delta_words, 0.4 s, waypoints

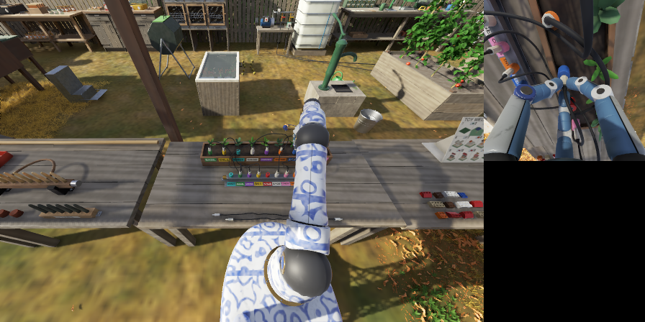R 319 667 655, 1 100 1, 66 -1 75, 9, tips 0 -11 147, 10 6 148, -13 7 148. Base. Head 0 51. Camera 825, 0 78 63, 100 0 0

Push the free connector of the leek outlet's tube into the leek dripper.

R down 3 near 1 tipaway 0 close 9t500507496i490495494m509495495 B500500500 E500500
